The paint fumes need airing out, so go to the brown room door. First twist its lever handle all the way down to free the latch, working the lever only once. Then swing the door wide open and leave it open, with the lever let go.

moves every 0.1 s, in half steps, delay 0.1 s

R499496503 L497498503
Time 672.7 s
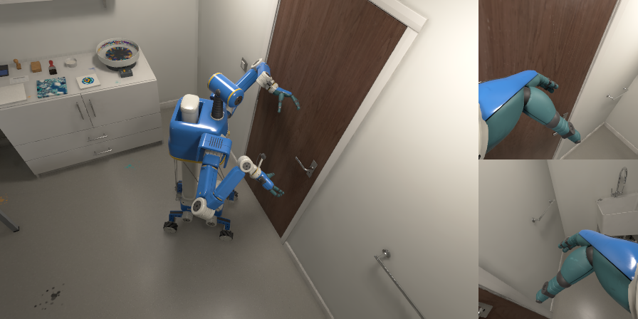C551 R592812459572560535535512407096t515488623i521606624m504606625e498836430 L609772562526555421404511476096t515512623i521394624m504394625e573782671

B500498501
B500494503
R496498501 B500488505
B500482508
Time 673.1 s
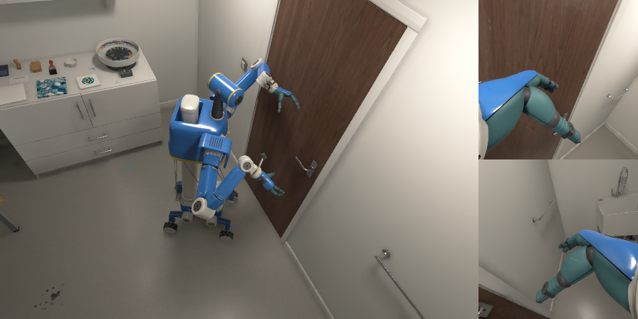C551 R593812459572560535536511407096t515488623i521606624m504606625e498836429 L609772562526555421404511476096t515512623i521394624m504394625e573782670

L496496491 B500475511
B500469514
B501462516
B501457519
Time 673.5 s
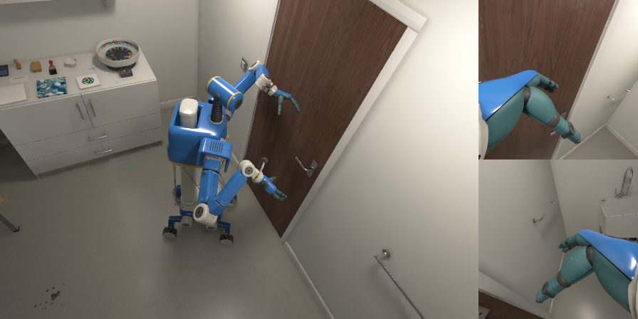C551 R595812452571560537539511409096t515488623i521606624m504606625e501837420 L608772556529555421404511473096t515512623i521394624m504394625e569782663

B501452521
B501448524
R497498497 B501443526
B501439527
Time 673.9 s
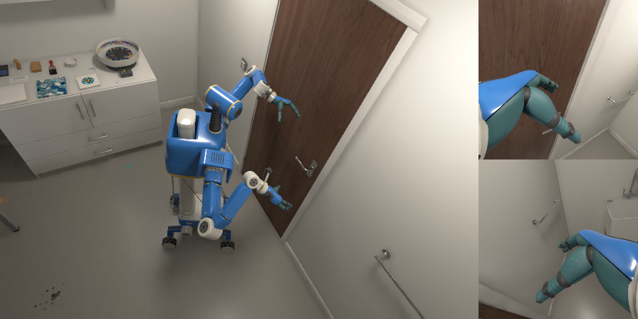C551 R601812438568560542545511411096t515488623i521606624m504606625e508837401 L607772542534555423406511467096t515512623i521394624m504394625e562782648

B501435528
B502432530
B502428532
B502426533
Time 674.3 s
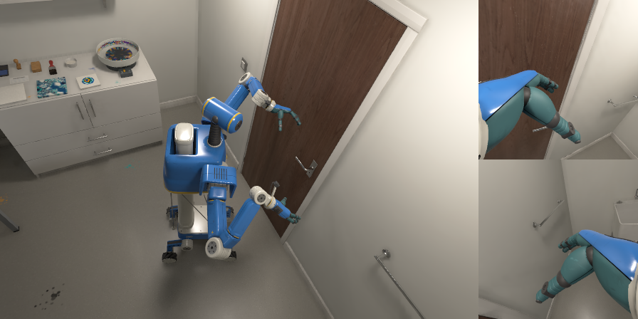C551 R609812421565560547552511415096t515488623i521606624m504606625e520836377 L606772525540555426409511459096t515512623i521394624m504394625e553782628

B502424534
B503423535
B503421536
B503422535
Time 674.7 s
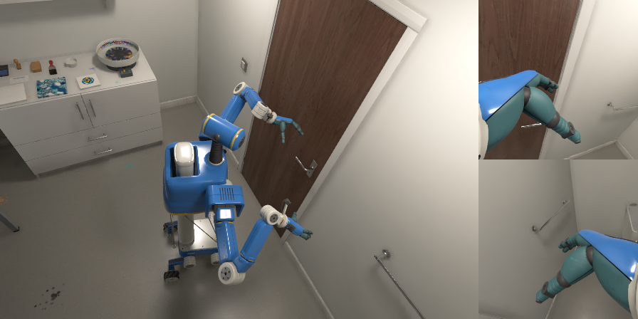C551 R621812401560560554560511421096t515488623i521606624m504606625e536836349 L608772505547555431414511450096t515512623i521394624m504394625e545782602

B502422534
B502422534
B502423534
B502424534
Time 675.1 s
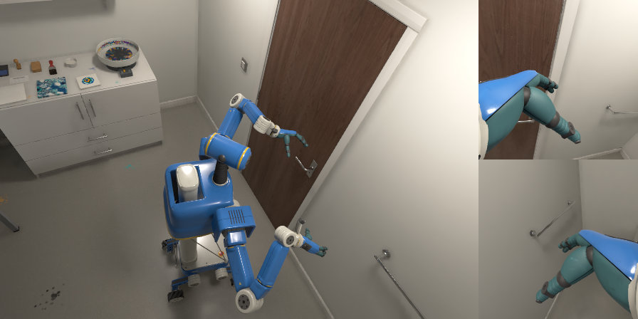C551 R635812382554560559567512427096t515488623i521606624m504606625e556836323 L612772484553555436419511442096t515512623i521394624m504394625e539782575

B502427533
B502429532
B502432530
B502436528
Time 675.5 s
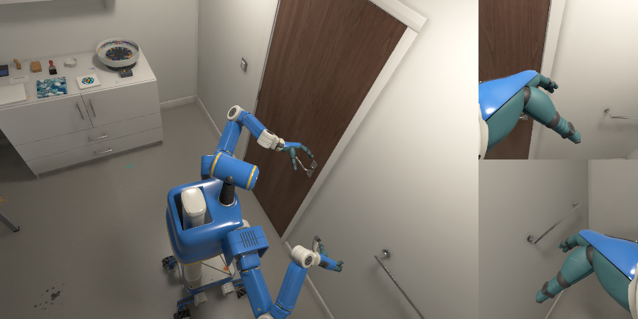C551 R649812366548560564574512434096t515488623i521606624m504606625e576836299 L617772465559555441425511435096t515512623i521394624m504394625e536782549

B502441527
B501444525
B501449523
B501454520
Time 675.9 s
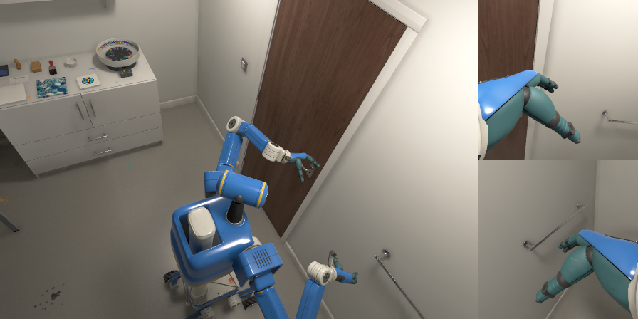C551 R662813354543560568578512439096t515488623i521606624m504606625e595836282 L623772450563555446430511430096t515512623i521394624m504394625e535782528

B501460518
B500465516
B500472513
B500477510
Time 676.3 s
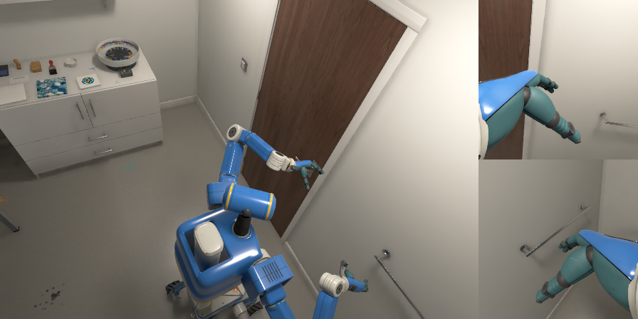C551 R672813346540560570581512443096t515488623i521606624m504606625e609836270 L627772441566555449434511426096t515512623i521394624m504394625e536782513

B500484507
B500490505
hold
hold
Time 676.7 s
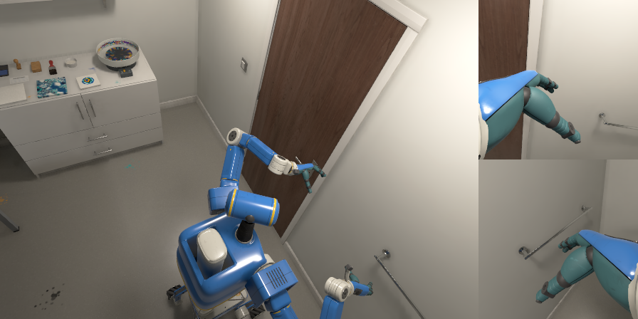C551 R675813344538560570583512445096t515488623i521606624m504606625e615836266 L629772437567555450435511425096t515512623i521394624m504394625e536782507

hold
hold
hold
hold
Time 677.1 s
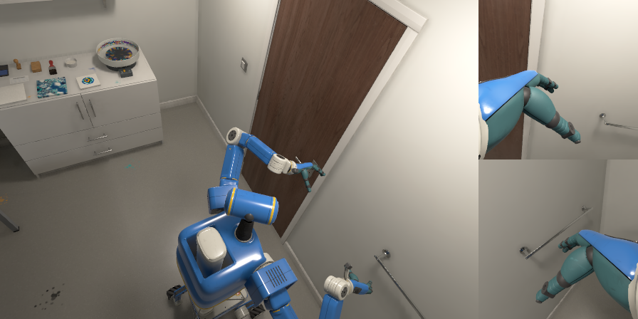C551 R674812345539560570583511445096t515488623i521606624m504606625e615836266 L628772439567555450435511425096t515512623i521394624m504394625e536782506

L503510520505500502500t500494501i500506501m500507500
L510526548513502506500t500489501i500512501m500512500
L514540574518502508500t500487501i500514501m500512500
L513546585521504509500t500487500i500511500m500512500
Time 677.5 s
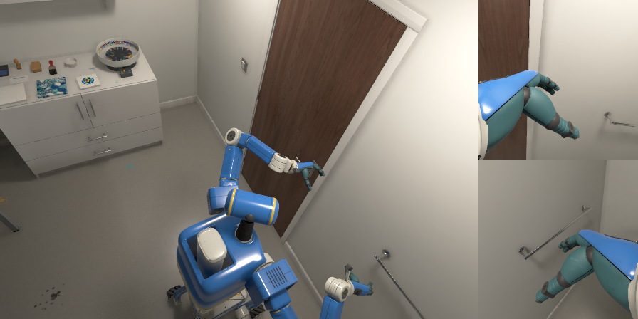C551 R675812344539560570583512445096t515488623i521606624m504606625e615836266 L630775444565559453434514426086t515504624i521404626m504402625e534784507

L513552589523502510500t500488500i500511500m500512500
L514558591523502510500t500488500i500511500m500512500
L513560589523502510500t500496500i500501500m500501500
L512562587524504512500t500486499i500507499m500503499
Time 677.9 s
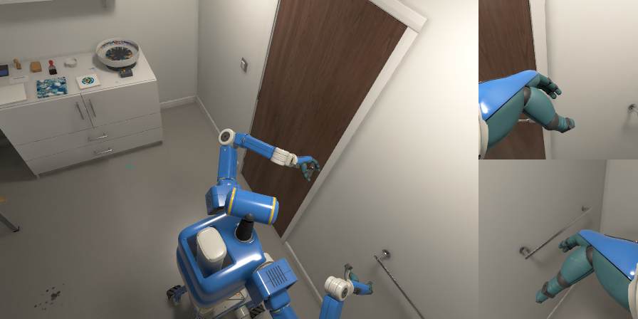C551 R675812345539560570583512445096t515488623i521606624m504606625e615836266 L633787462560571462431520430058t515490624i521418626m504417625e526790510

L510562586526504511500t500498500i500502500m500501500
L510564588525502510500t501487499i500511499m500507499
L508564587523502510500t500503500i500501500m500504500e475512501
L508564587523502510500e481512501
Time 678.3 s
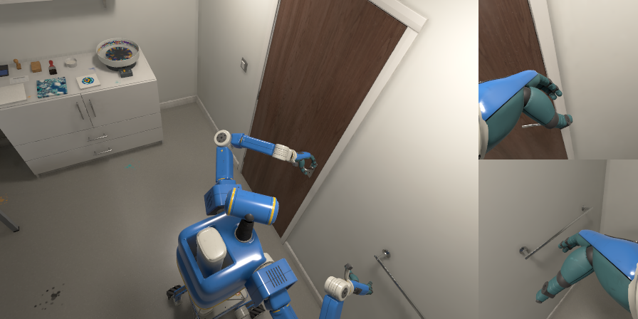C551 R675812345539560570583512445096t515488623i521606624m504606625e615836266 L635801480553580473428526435044t516481624i521424625m504420625e520794511

L510564586523504510500e490514502
L510566586526502511500e493514503
L509566584526502511500i500499500e497514503
L509564584525502510500e501516504
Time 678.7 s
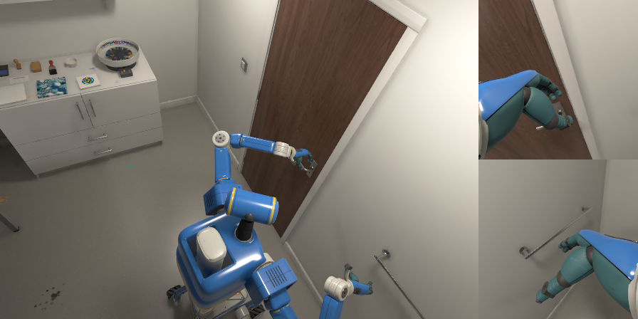C551 R675812345539560570583512445096t515488623i521606624m504606625e615836266 L637814498545588486424530442050t515486624i521421625m504421625e516796511

L509566584523504510500e508522505
L509566584523504510500
L508566583524502512500
L507562579525502510500
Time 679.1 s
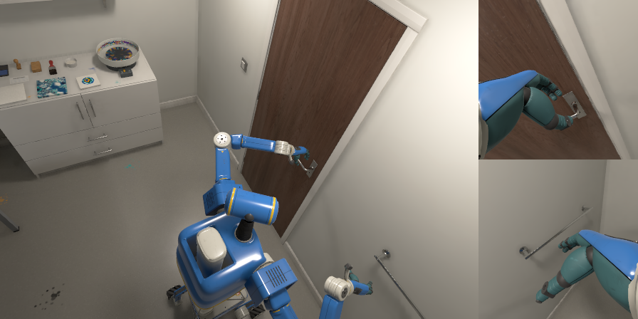C551 R675812345539560570583512445096t515488623i521606624m504606625e615836266 L638828515538592500421533449050t515486624i521421625m504421625e517800512

L505556569523502508500
L504548561518502508500
L501536547516502507500
L501528536512502504500
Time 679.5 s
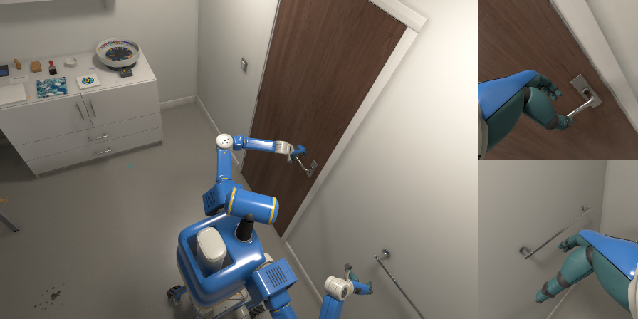C551 R674812345539560570583512445096t515488623i521606624m504606625e615836266 L640840529532594512417534455050t515486624i521421625m504421625e519805513

L499514520
L498504507503500501500
hold
hold
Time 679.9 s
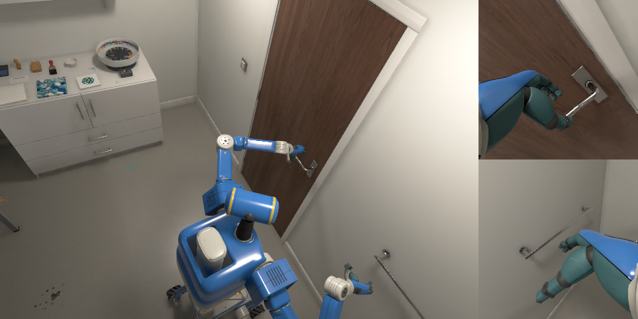C551 R675812345539560570583512445096t515488623i521606624m504606625e615836266 L640843533530594516417534457050t515486624i521421625m504421625e520806513

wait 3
L497494499
hold
L497494499
hold
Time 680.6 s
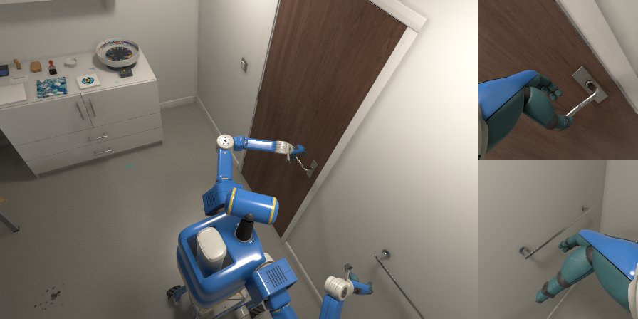C551 R675812345539560570583512445096t515488623i521606624m504606625e615836266 L640843533530594516417534457050t515486624i521421625m504421625e520806513

L497496499
hold
L500504500t500495500i500505500m500504500
L508516503
L514528509t500495500i500505500m500504500
L518536512t500496500i500504500m500504500
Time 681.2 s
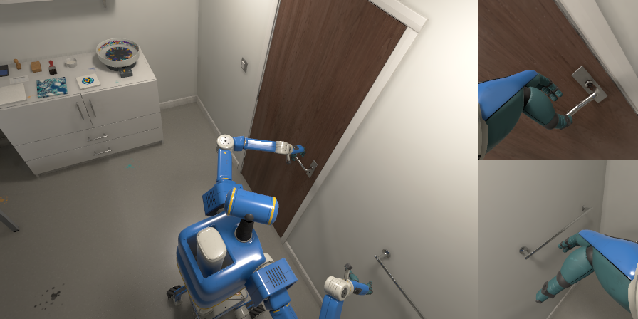C551 R674812345539560570583512445096t515488623i521606624m504606625e615836266 L640844533530594516417534457044t515483624i521424625m504424625e521807513

L518542514t500496500i500503500m500504500
L521548511m500500501
L520548512t501489498i500507499m500503500
L514550509t500497500i500502500m500501500e522522500
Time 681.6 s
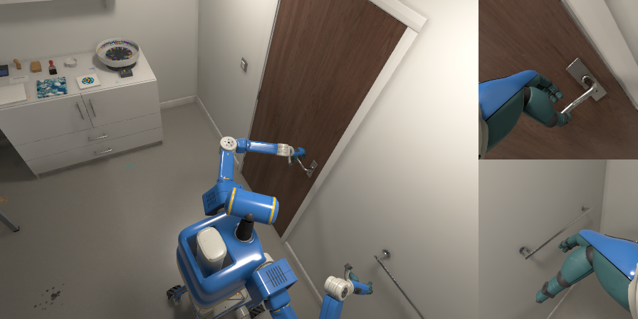C551 R675812345539560570583512445096t515488623i521606624m504606625e615836266 L644852536530594516417534457036t515479624i521428625m504427625e526812514

L511548506t500491498i500506499m500505499
L508546503t499505501i500497501m500500501
L504546500m500500501
L501544502m500498500
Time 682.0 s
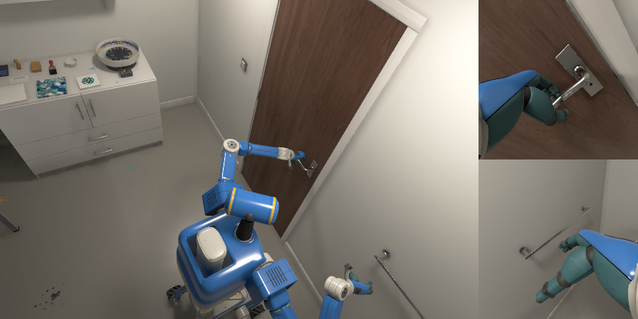C551 R675812345539560570583512445096t515488623i521606624m504606625e615836266 L647863538530594516416534457025t516472623i521433625m504430625e529816514

L501542502
L501540504
L504536499494500496500
L505534492484500491500
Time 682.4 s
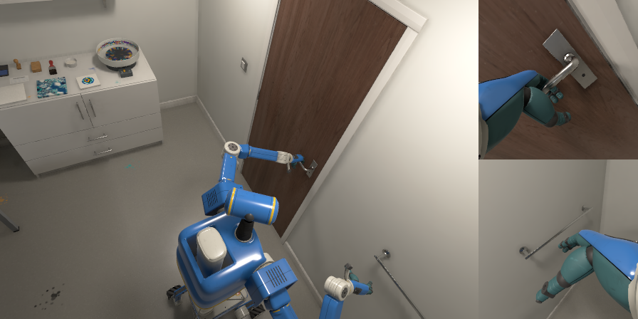C551 R674812345539560570583512445096t515488623i521606624m504606625e615836266 L648872538530594516417534457034t515478624i521429626m504428625e530821514

L508532486473500487500
L507540480468500484500
L510544477466500483500
L513546473466500485500
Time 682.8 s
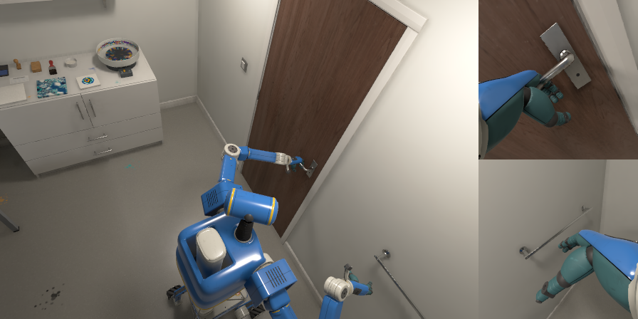C551 R674812344539560570583512445096t515488623i521606624m504606625e615836266 L650877536539592502420535452034t515478624i521429626m504428625e531825513

L516542468466500485500e507524495
L518540463466500485500
L519536460469500486500
L519532460472502487500
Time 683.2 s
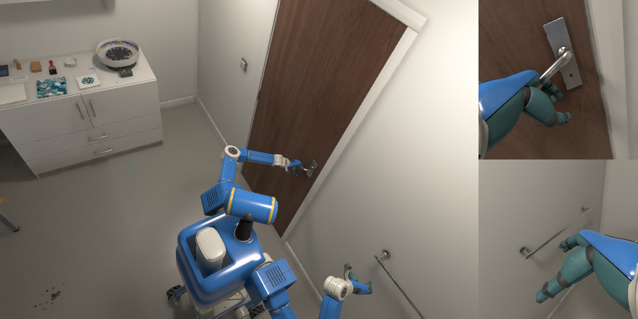C551 R674812345539560570583511445096t515488623i521606624m504606625e615836266 L652882531549585481424532443034t515478624i521429626m504428625e531829513

L519528460476502488500
L518522463482502492500
L515524466488502496500
hold
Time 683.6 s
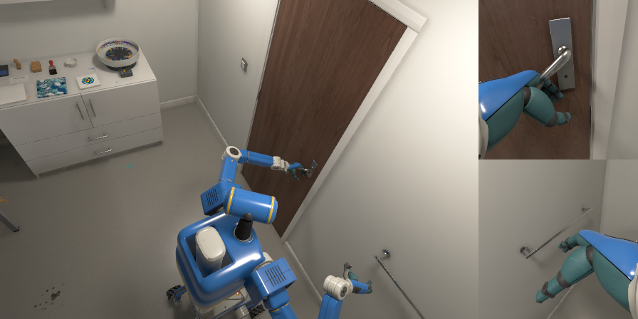C551 R674812345539560570583511445096t515488623i521606624m504606625e615836266 L655884526558575467427529438034t515478624i521429626m504428625e533829513

L516526475501502502500
hold
hold
Li500499499
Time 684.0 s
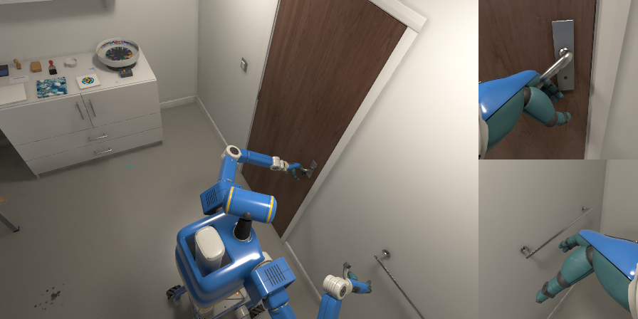C551 R673812346539560570583511445096t515488623i521606624m504606625e615837266 L654883525559572464428528436034t515478624i521429626m504428625e533828513

Lt500495500i500501499m500504500
L511528472504504505500i500501500
L501528470504506505500t500495500i500499500m500504500
L486528465507508506500t500496500m500504500
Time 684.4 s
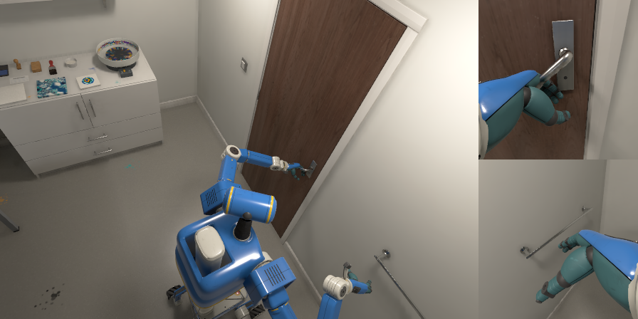C551 R673812345539560570583511445096t515488623i521606624m504606625e615837266 L654883525559572464428527437028t515474624i521429625m504432625e533828513

L475528463511510506500t500496500m500504500
L460528462516512507500t500496500m500504500
L446524465521514509500t500496500i500499500m500504500
L428518470526516511500t500496500m500504500
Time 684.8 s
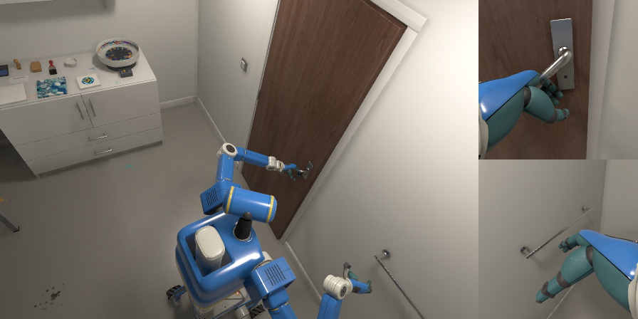C551 R673812346539560570583511445096t515488623i521606624m504606625e615837266 L645884522556575464424528441022t515469624i521428625m504436625e527825514

L413510476528518513500t500496500m500504500
L402500484533520513500t500496500i500499500m500504500
L395488495535520512500t500496500m500504500
L396478502536520510500t500496500m500505500
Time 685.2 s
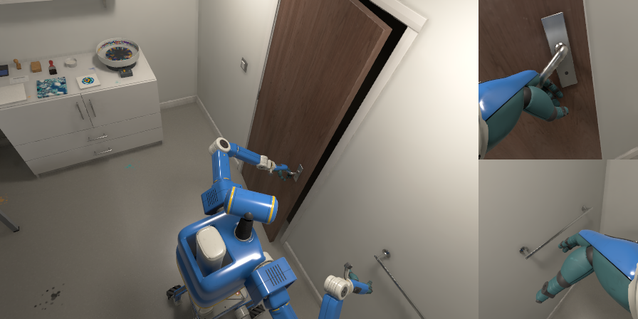C551 R674812345539560570583512445096t515488623i521606624m504606625e615837266 L627884520546584472416531455016t515465624i521426625m504441625e514814513

L394474504536520510500t500496500i500499500m500505500
L394476504536520510500t500496500m500505500
L395478506535518508500t500496500m500505500
L396482504532518505500t500496500i500499500
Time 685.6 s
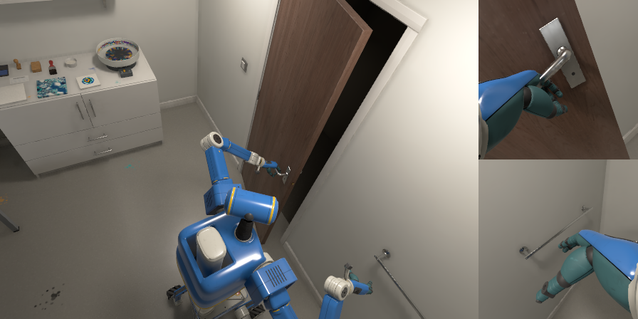C551 R674812345539560570583512445096t515488623i521606624m504606625e615837266 L606879522538591486410534474009t515460624i521425625m504447625e503798508

L396484504529518504500t500495498i500504500m500501499
L397486505525518499500t501485493i499511498m500503497
L401488504521516494500t503477487i499518496m500506495
L403488505515516490500t503478488i499516496m500507496
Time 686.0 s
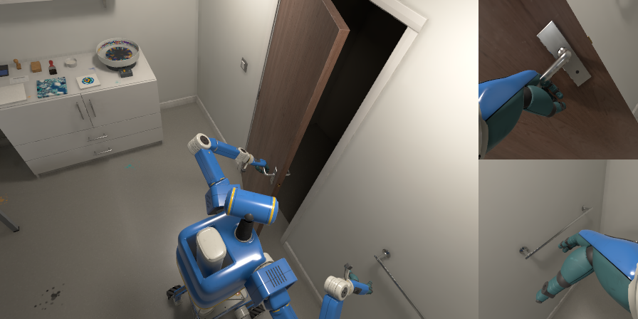C551 R674812345539560570583512445096t515488623i521606624m504606625e615836266 L587876524537593497407536491000t516451621i521432624m504449624e486794500

L405486504509516486500t501491495i500506498m500505498
L405482504505518481500t499502501i500501500m500499501
L403478505502518478500t499509504i500496501m500496503e449506456
L402472508500518477500t498513505i501493502m500495503e454510460
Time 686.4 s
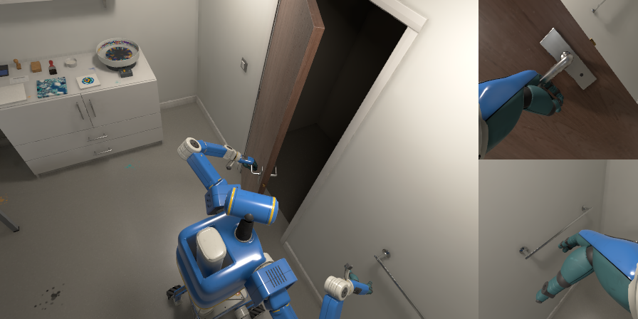C551 R675812345539560570583512445096t515488623i521606624m504606625e615836266 L569873525546589498411546503000t517445618i521435624m504454622e474794491

L401468510499516475500t498511505e469504469
L402466512497516475500t499507503i500497500e487492484
L409466514497516475500t499505503i500504500m500499501e503484497
L420464514495514476500t498503502i500504500m500500501e512486508
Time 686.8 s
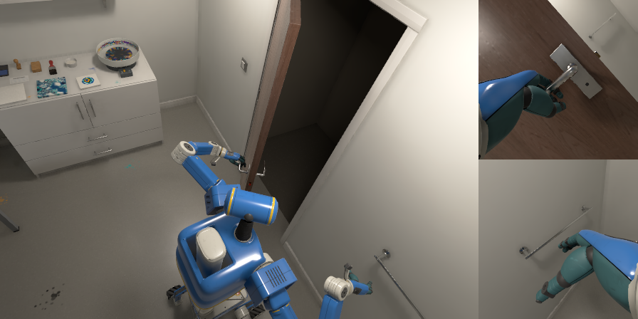C551 R674812345539560570583512445096t515488623i521606624m504606625e615836266 L550867527559580491421560512001t516455623i521429625m504450624e467794484

L424468514495512476500m500499501e516490513
L430470514494510479500t499500500i500504500e520492518
L439472513495510481500i500504500e526492524
L449476511495508482500i500504500e529494525
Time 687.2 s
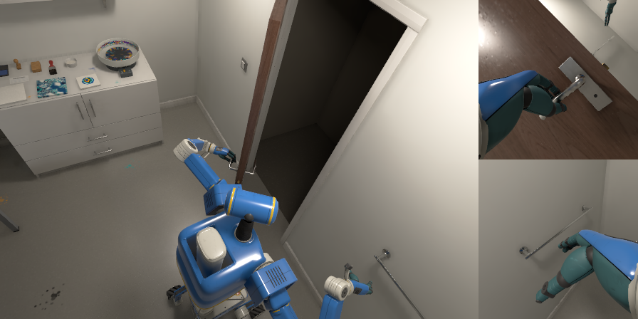C551 R674812345539560570583512445096t515488623i521606624m504606625e615836266 L536861530570570484432572516002t515458624i521434625m504448626e470792486

L461480509496506484500t501499499i500504500e526498522
L472480504498504490500t501496499i500504500e517500517
L483486500500504494500i500504500
Lt501492498i500504500
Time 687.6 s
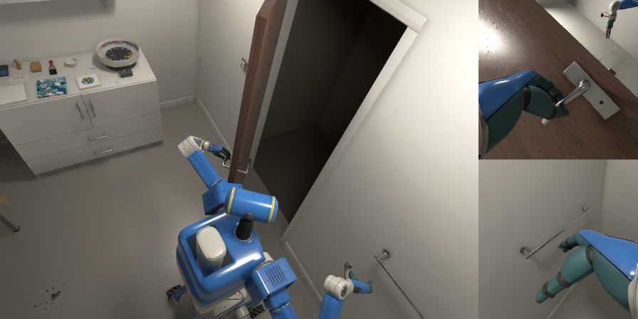C551 R674812346539560570583511445096t515488623i521606624m504606625e615836266 L528858532575563479439578516010t514468626i521439625m504448626e475791491

L498490494499500498500i500504500
Li500505500
L500492494t501491498i500505500
Li500505500
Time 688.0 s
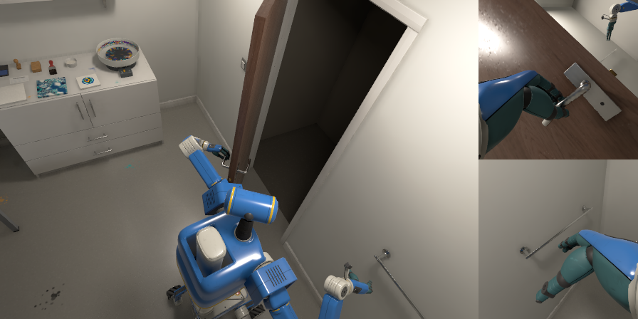C551 R674812345539560570583511445096t515488623i521606624m504606625e615836266 L528858532576561479441579516008t514469626i521444625m504448626e476792492

L498490494t501491498i500505500
L498488494t502480495i499506498m500504498
L498486494t504469489i499512494m501508496
L498484494t505459482i498516491m501511494
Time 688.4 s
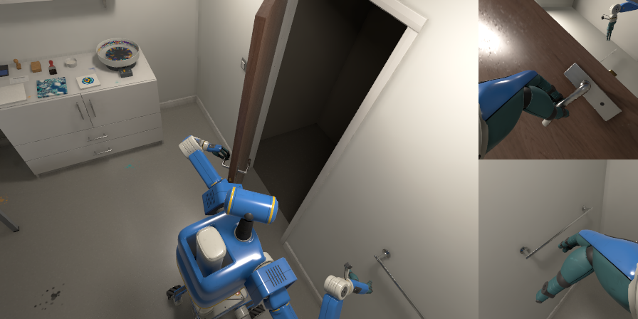C551 R674812345539560570583511445096t515488623i521606624m504606625e615836266 L528858532576562479440579516003t514468626i521451624m504450625e476792492

Li499513492m501509495
hold
L498480494t504462483i498511494
Lt505463483
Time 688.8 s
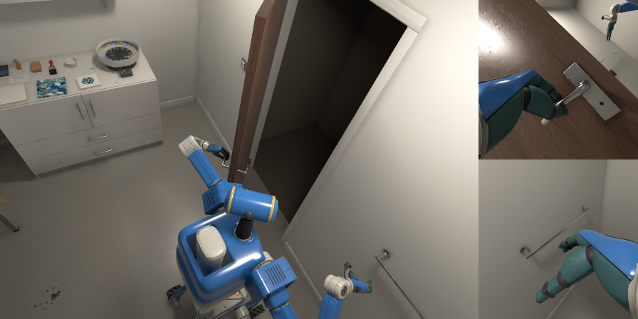C551 R674812346539560570583511445096t515488623i521606624m504606625e615836266 L528858532576561478441579516000t514466626i520453622m506452624e476791491

hold
hold
B498502499
B495504497
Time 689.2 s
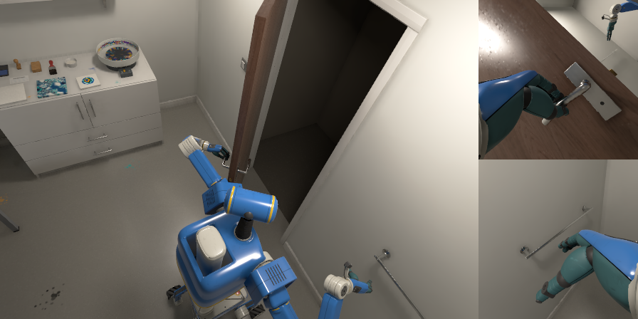C551 R674812346539560570583511445096t515488623i521606624m504606625e615837266 L528858532576561478441579516000t515466626i523453623m506452624e476791491

L495480493 B491507495
B487510493
B483514490
B480517488
